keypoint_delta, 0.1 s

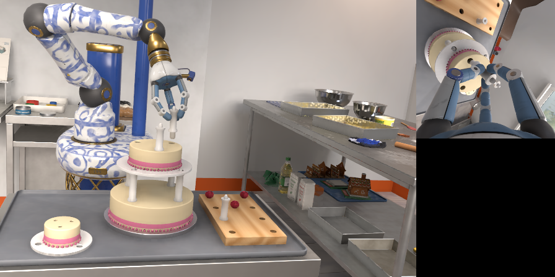R -69 195 1147, 36 83 -44, 4 -48 -88, 14, tips 0 -11 146, 9 6 147, -20 11 147. Base. Camera 480, 2 21 98, 100 -9 0

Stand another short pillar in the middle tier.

R501502501499492485497505510t500501500i497501499m506498498 B500500500
